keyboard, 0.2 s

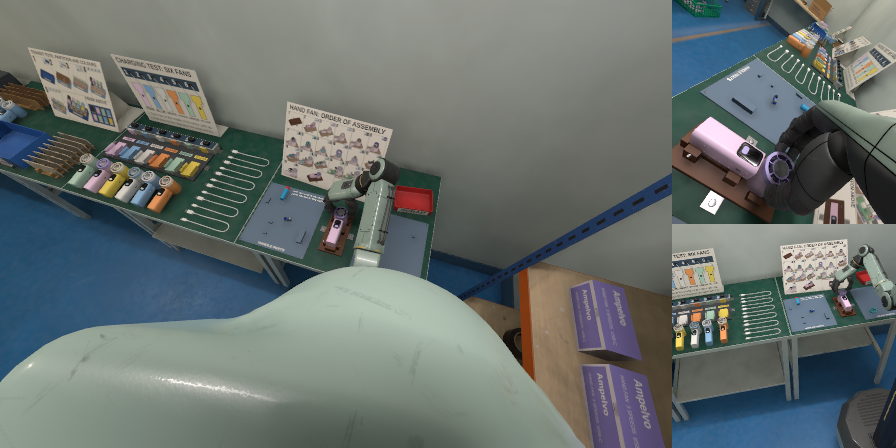R 17 767 497, 0 100 0, -95 0 31, 43, tips 20 22 149, 31 84 150, 8 84 150, -13 50 70. Base. Head 19 60. Camera 1649, 0 87 50, 100 0 0

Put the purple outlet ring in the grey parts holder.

> r2 x15 ring 0 0 -2
